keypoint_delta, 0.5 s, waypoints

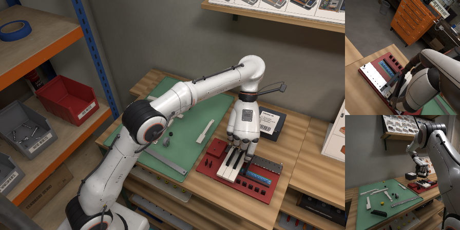R 214 811 600, 3 100 7, -23 7 -97, 54, tips 22 16 176, 21 118 178, 9 63 89, -15 61 79, -31 60 72. Base. Camera 1801, -6 71 70, 100 9 0

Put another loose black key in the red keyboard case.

R522530454518502473490498519t500509499i501490499m500500500r500501500l501500500 B500500500
